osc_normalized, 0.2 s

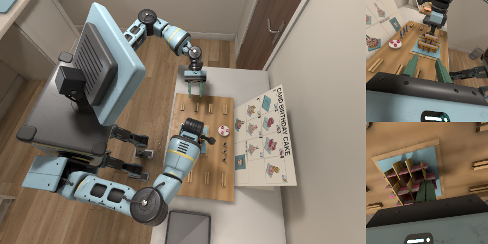R 494 -14 67, 0 1 -100, 0 -100 -1, 1. L 485 224 140, 10 -92 -38, -99 -11 -1, 44. Base. Camera 501 -273 898, -7 41 -91, 99 12 -3

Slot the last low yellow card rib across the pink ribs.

[0.000, 0.000, 0.000, 0.000, 0.000, 0.000, 0.72, 0.000, 0.000, 0.000, 0.000, 0.000, 0.000, 0.20, 0.000, 0.000, 0.000]
